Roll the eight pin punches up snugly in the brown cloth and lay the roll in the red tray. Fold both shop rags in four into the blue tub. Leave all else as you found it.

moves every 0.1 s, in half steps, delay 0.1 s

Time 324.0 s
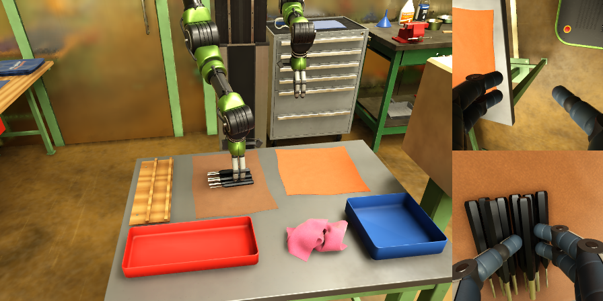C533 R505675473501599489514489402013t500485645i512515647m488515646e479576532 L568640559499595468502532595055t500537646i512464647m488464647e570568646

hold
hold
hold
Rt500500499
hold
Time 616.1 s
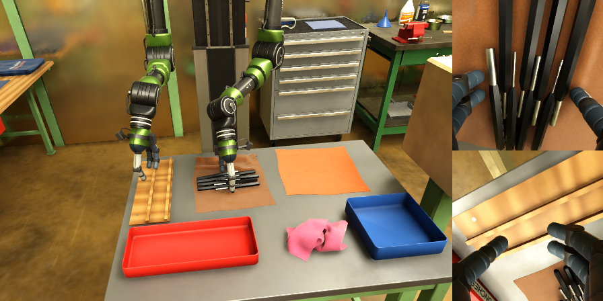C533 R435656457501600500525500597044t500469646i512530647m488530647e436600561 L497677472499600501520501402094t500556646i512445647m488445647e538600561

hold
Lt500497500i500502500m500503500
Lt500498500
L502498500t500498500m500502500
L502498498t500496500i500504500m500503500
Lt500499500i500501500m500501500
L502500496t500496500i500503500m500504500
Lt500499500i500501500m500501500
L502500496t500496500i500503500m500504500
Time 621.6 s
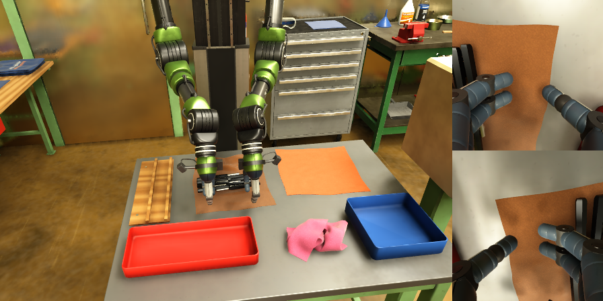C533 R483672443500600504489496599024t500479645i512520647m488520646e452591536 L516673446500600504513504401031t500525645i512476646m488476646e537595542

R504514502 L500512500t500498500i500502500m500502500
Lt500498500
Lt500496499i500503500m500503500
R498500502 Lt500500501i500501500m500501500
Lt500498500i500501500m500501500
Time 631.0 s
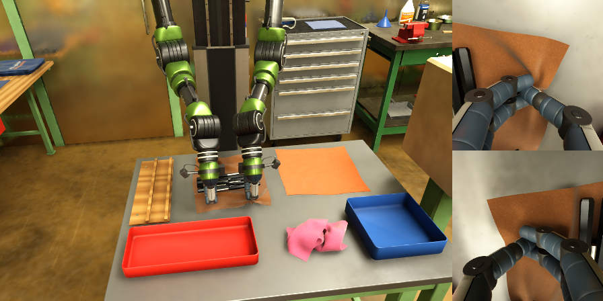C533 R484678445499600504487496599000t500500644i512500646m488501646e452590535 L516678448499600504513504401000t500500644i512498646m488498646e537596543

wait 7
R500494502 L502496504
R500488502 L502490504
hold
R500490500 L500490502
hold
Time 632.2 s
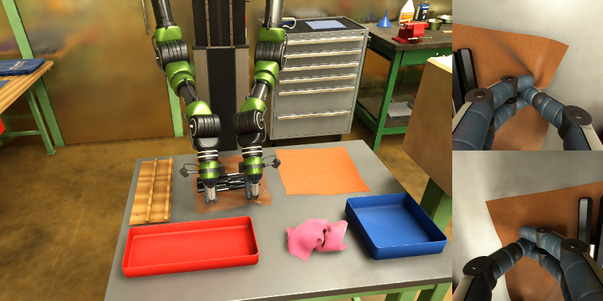C533 R484677445499600504487496599000t500500644i512500646m488501646e452591536 L516677448500600504513504401000t500499644i512498646m488499646e537596543

Lt500479486
Rt500495502i500504501m500503501
Rt500494502i500505501m500504501
Rt500495501
hold
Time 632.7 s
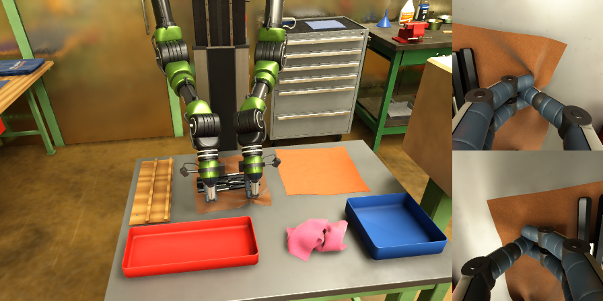C533 R484676445499600504487496599000t500497645i512503647m488503647e452591536 L516676448500600504513504401000t500499643i512498646m488499646e537596544

Rt500498500i500501500m500500499
Rt500499500
Rt500500499i500500499m500499500
hold
Rt500497500i500502500m500501500
R500498502502500500500t500494501i500506501m500505500
R500498500t500488502i500512502m500512501
R500496498t500492501i500508501m500508501
R500496496502500500500t500490501i500510501m500510501
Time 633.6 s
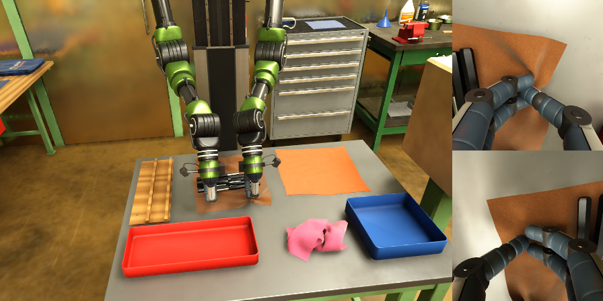C533 R484676445499600505487495599000t500491644i512508646m488508646e452590535 L516676448500600504513504401000t500499643i512498646m488499646e537596543

R499496494t500495500i500505500m500505500
R499496494502500500500t500493501i500507500m500507500
R500496496502500500500t500496500i500504500m500504500
R500496498502500502500t500495500i500506500m500506500
R500498498502500502500i500504500m500504500
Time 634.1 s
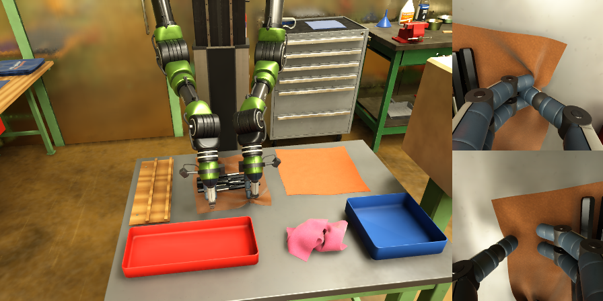C533 R484676443499600506487494599022t500480645i512519647m488519647e453589533 L516676448500600504513504401000t500499643i512498646m488499646e537596544

R500502500i500502500m500502500
R500508500502500500500
R500510502
R500510502
hold
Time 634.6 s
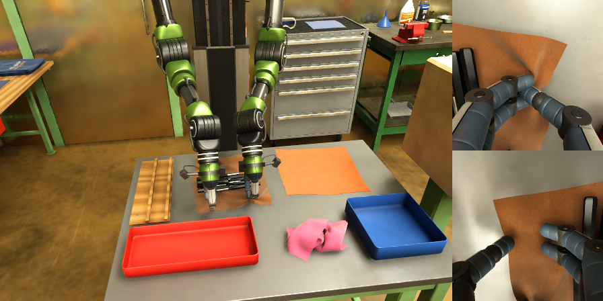C533 R484677443499600508487492599028t500477645i512522647m488522647e453588531 L516676448500600504513504401000t500499643i512498646m488499646e537596544

R498506502
Rt500500501
hold
hold
Rt500498502
hold
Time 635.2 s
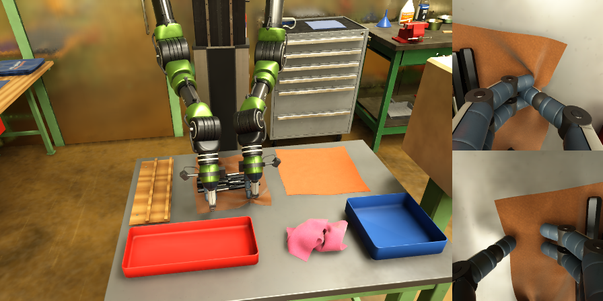C533 R484677442499600507487493599026t500479645i512522647m488522647e454587530 L516676448500600504513504401000t500499643i512498646m488499646e537596543

hold
Rt500496501
R499508506t500498501i500498500m500499500
R499508508
R499508508504500500500t500500501i500499500
R499508510t500504499i500497499m500496499
R497508512506500501500t500502500i500497500m500496500
R497506512506500501500t500506498i500494498m500495498
R497506512506500501500t500501501i500497500m500498500
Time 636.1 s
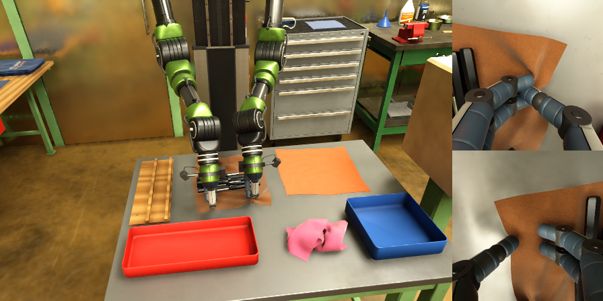C533 R484677443499600508487492599019t500482645i512519646m488519646e454587530 L516676448500600504513504401000t500499643i512498646m488499646e537596543

R497504510506500501500t500505499i500495499m500495499
R497504510t500513495i500489496m500488496
R497504510506500499500t500521489i500482492m500481492
Ri500484493m500484493
R501498506504500500500t500511494i500489496m500489496
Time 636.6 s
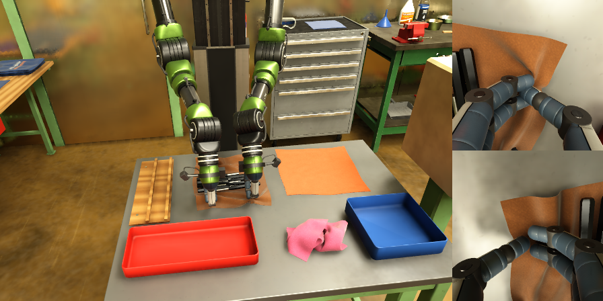C533 R484679444498599511487488599000t500497639i512506642m488506642e454587530 L516676448500600504513504401000t500499643i512498646m488499646e537596543

R499498508t500509496
R499498510t500491508i500505505m500505505
R499498510i500504504m500504504
Rt500495505i500501503m500501503
R499500506502500500500t500500502i500498501m500498501
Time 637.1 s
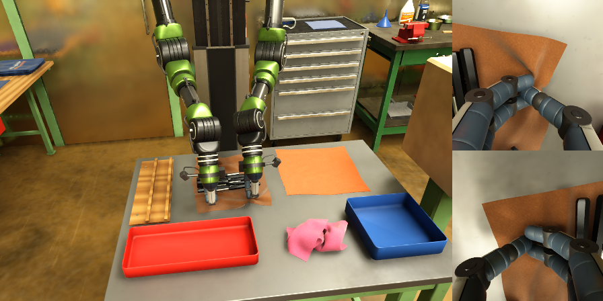C533 R484678445499599513487487598000t500495643i512507645m488507645e454587530 L516676448500600504513504401000t500499643i512498646m488499646e537596544

Rt500502502i500496501m500496501
Rt500502501i500495500m500495500
Rt500503501i500494500m500494500
Rt500507496i500492496m500492496
Rt500517490i500484492m500484492
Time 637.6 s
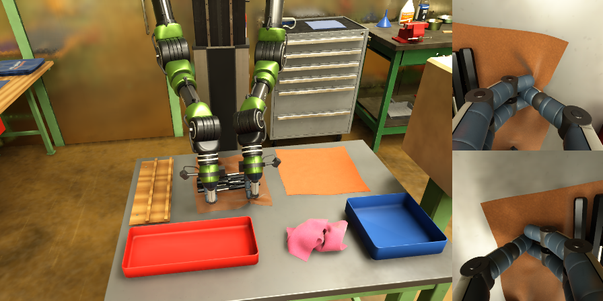C533 R484678445499599514487486598000t500496645i512505648m488505648e454587530 L516676448500600504513504401000t500499643i512499646m488499646e537596543

Rt500525483i500478487m500478487
Rt500524485
Ri500480489m500480489
hold
hold
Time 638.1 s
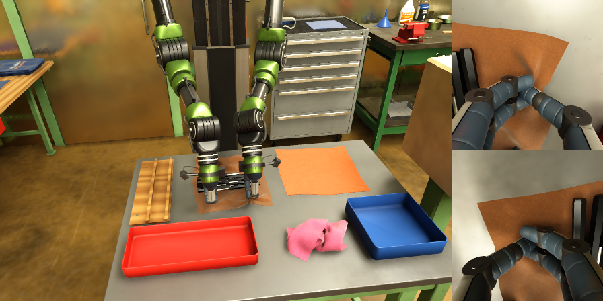C533 R484678446499599514487486598000t500501643i512501646m488501646e454587530 L516676448500600504513504401000t500499643i512499646m488499646e537596543

Rt500520487
Rm500482490
hold
hold
hold
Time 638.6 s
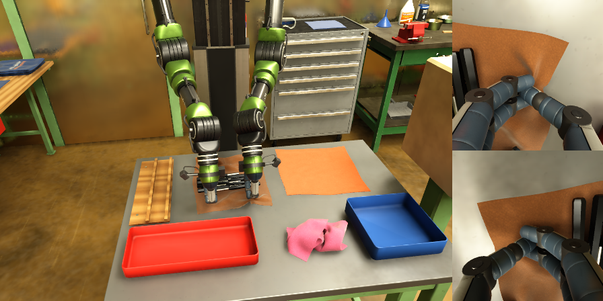C533 R484678446499599514487486598000t500501643i512501645m488500645e454587530 L516676448500600504513504401000t500499643i512499646m488499646e537596543

hold
hold
hold
hold
hold
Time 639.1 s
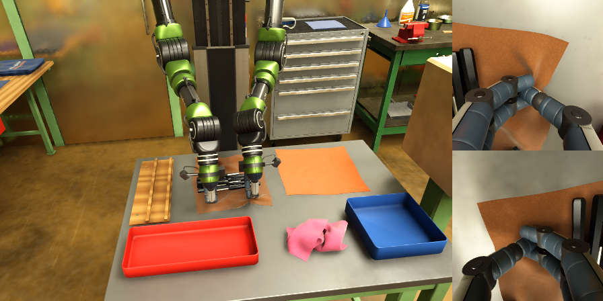C533 R484678446499599514487486598000t500501643i512501645m488500645e454587530 L516676448500600504513504401000t500499643i512499646m488499646e537596543

hold
hold
hold
hold
hold
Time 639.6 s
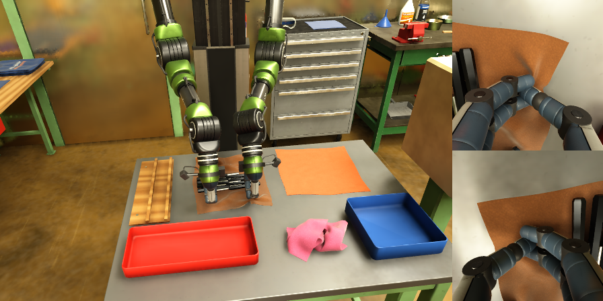C533 R484678446499599514487486598000t500501643i512501645m488500645e454587530 L516676448500600504513504401000t500499643i512499646m488499646e537596543

hold
hold
hold
hold
hold
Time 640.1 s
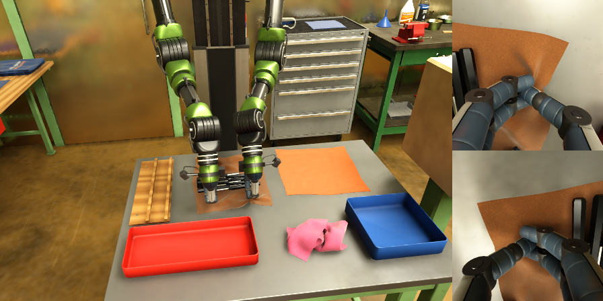C533 R484678446499599514487486598000t500501643i512501645m488500645e454587530 L516676448500600504513504401000t500499643i512499646m488499646e537596543

hold
hold
hold
hold
hold
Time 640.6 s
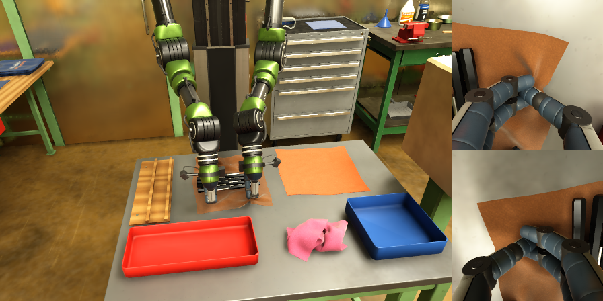C533 R484678446499599514487486598000t500501643i512501645m488500645e454587530 L516676448500600504513504401000t500499643i512499646m488499646e537596543

hold
hold
hold
hold
hold
hold
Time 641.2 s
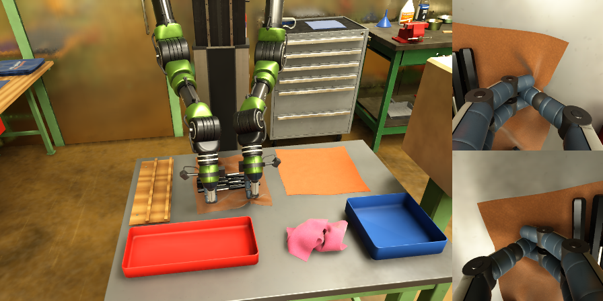C533 R484678446499599514487486598000t500501643i512501645m488500645e454587530 L516676448500600504513504401000t500499643i512499646m488499646e537596543

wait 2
R500498502t500517490i500485492m500485492
R500492500t500506496i500494496m500494496
R502488500t500490501i500508500m500508500
R502486498t500491503i500506501m500506501
R502488498498500500500t500486503i500512501m500512501
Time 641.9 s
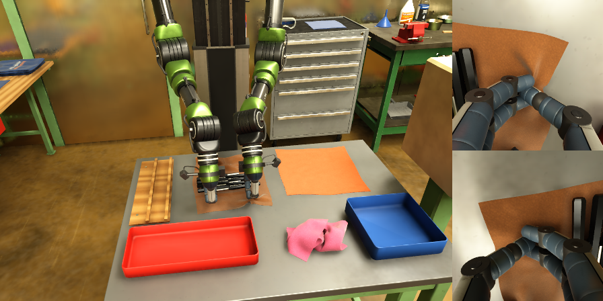C533 R484677445499599514487486598000t500499643i512503645m488503646e454587530 L516676448500600504513504401000t500499643i512499646m488499646e537596543

R502490498496500500500t500492502i500507501m500507501
R504494498t500491500i500509500m500509500
R506496495494500501500t500496500i500504500m500504500
R505498494t500493500i500506500m500507500
R505498492494500499500
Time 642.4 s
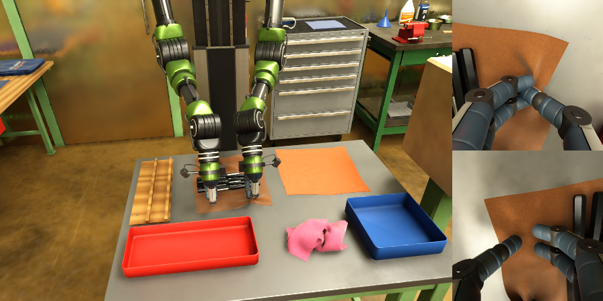C533 R485676445498599512487488598013t500484645i512515646m488515646e454588531 L516676448500600504513504401000t500499643i512499646m488499646e537596544

R505498492494500499500t500494500i500506500m500506500
R505498492494500499500
R505498494494500499500t500495500i500505500m500505500
R505498494t500496500i500505500m500504500
R504498496494500499500t500496500i500505500m500505500
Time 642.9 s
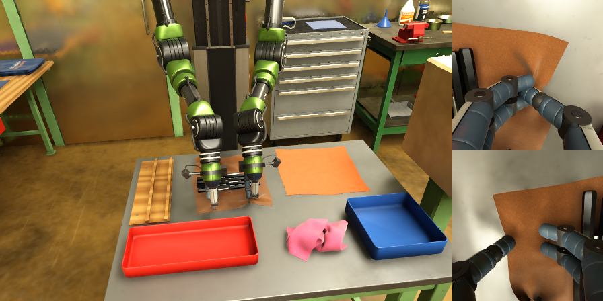C533 R486676442499600508487492599028t500477645i512522646m488522646e454587530 L516676448500600504513504401000t500499643i512499646m488499646e537596544

hold
R500498502496500500500m500502500
hold
R500498502
R500498502
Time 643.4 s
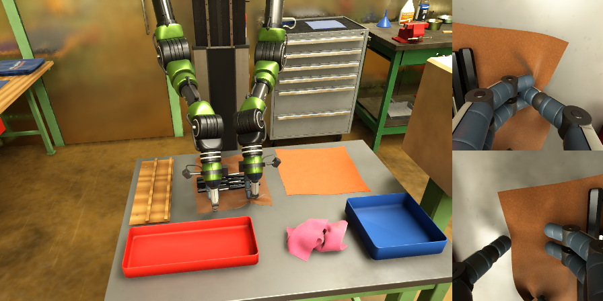C533 R486676442499600506487494599036t500473645i512527646m488526646e454588531 L516676448500600504513504401000t500499643i512499646m488499646e537596544

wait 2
R500504502
R500508502
R500510502
R500508502
R498506502
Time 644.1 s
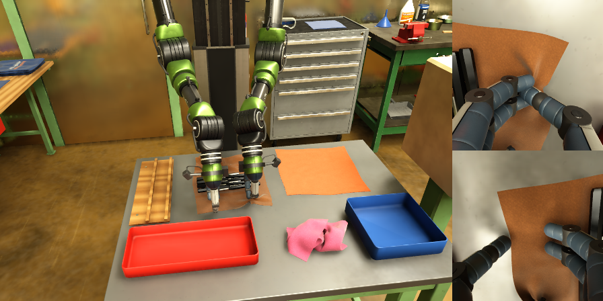C533 R487677441499600505487495599037t500473645i512527646m488526646e455587530 L516676448500600504513504401000t500499643i512499646m488499646e537596544

R498504502
hold
Rt500499501
Rt500498501
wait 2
Rt500497501
Rt500499500
R499504506t500503499i500497499m500497499
R499504508t500509498i500493499m500493499
R497504510t500516495i500487497m500487497
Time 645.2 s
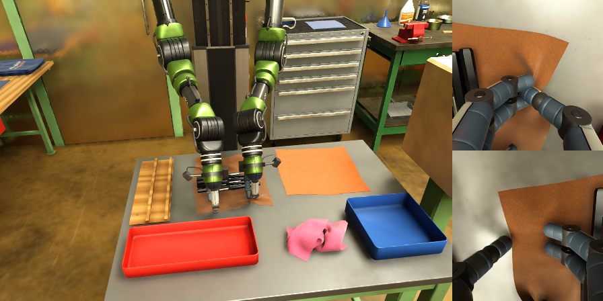C533 R487678441499600505487495599033t500475645i512525646m488525646e455587530 L516676448500600504513504401000t500499643i512499646m488499646e537596543

R497502510t500517494i500486496m500486496
R497500510t500515494i500487496m500487496
Rt500508498i500492498m500492498
R499498508t500487507i500508504m500509504
R499498508t500486508i500509505m500509505
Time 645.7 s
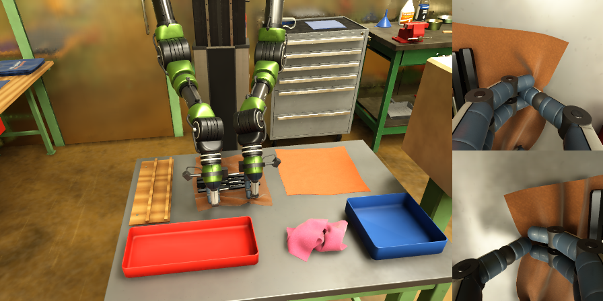C533 R486678443499600505487495599000t500495639i512509642m488508642e454588531 L516676448500600504513504401000t500499643i512499646m488499646e537596544

R499498508
R499500508t500494502
Rt500494501m500501500
Rt500494501
Rt500494502
hold
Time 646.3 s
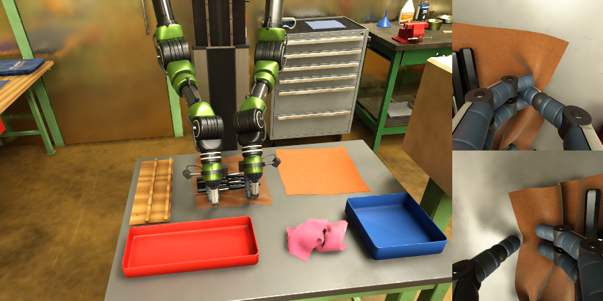C533 R486678443499600505487495599018t500482645i512517647m488518647e454588532 L516676448500600504513504401000t500499643i512499646m488499646e537596543

Rt500495502
Rt500495502
R498504504498500500500t500501500i500498499m500498499
R498504504494500499500t500505498i500495498m500495498
R499504506t500512496i500490497m500491497
Rt500519492i500485495m500486495
R499500506498500500500t500520489i500483493m500484493
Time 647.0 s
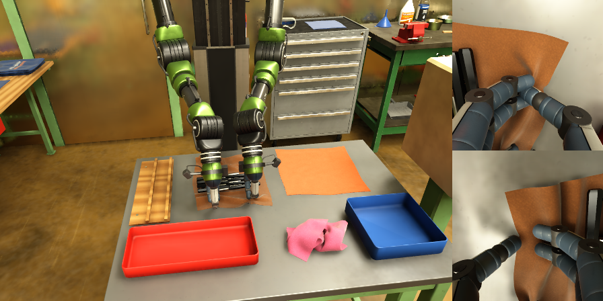C533 R486678444500600503487497599009t500487643i512513645m488513645e453589534 L516676448500600504513504401000t500499643i512499646m488499646e537596543

Rt500512494i500489496m500489496
Rt500487507i500510504m500509505
hold
Rt500493506i500503504m500504504
Rt500500502m500498501
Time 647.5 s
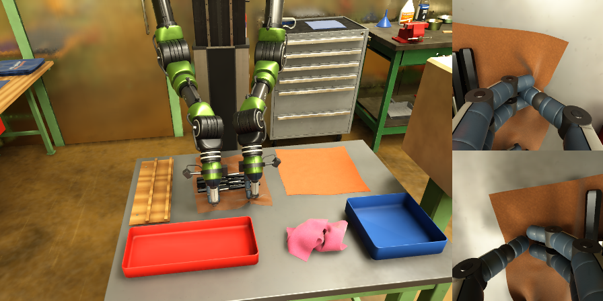C533 R486678444500600502487498599002t500490643i512510645m488510645e453590535 L516676448500600504513504401000t500499643i512499646m488499646e537596544

Rt500502501
Rt500504501i500495500m500495500
Ri500495500
Rt500504500i500495500m500496500
Rt500505500i500494500m500495500
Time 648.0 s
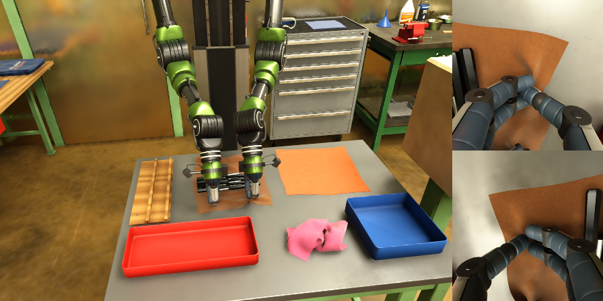C533 R486678444500600502487498599000t500494645i512506647m488506647e453590535 L516676448500600504513504401000t500499643i512499646m488499646e537596543

Rm500495500
Rt500504498i500495498m500496498
Rt500515492i500486493m500488494
Rt500524486i500479489m500481490
Rt500526484i500478488m500479489
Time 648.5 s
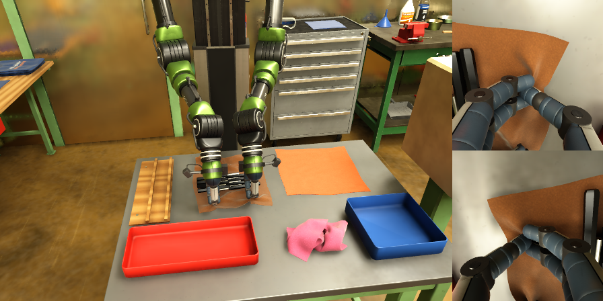C533 R486678444500600502487498599000t500496645i512503647m488503646e453590535 L516676448500600504513504401000t500499643i512499646m488499646e537596543

hold
Rm500481489
hold
Rt500522485
hold
